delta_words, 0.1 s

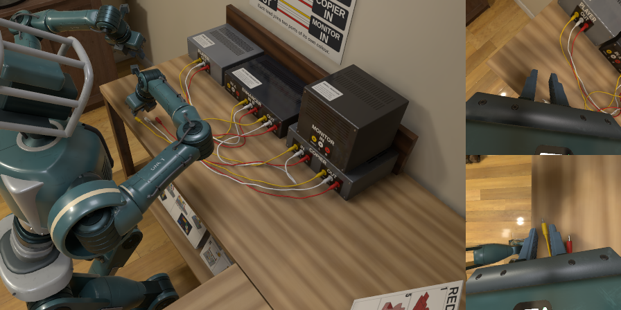R -304 934 1067, -37 86 35, 68 0 73, 22. L -303 789 1181, 18 86 47, 93 0 -36, 23. Base. Camera 993, 1 73 68, 100 -2 0

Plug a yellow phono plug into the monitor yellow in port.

R left 1 down 1 away 1 tipaway 0 close 3 B500500500
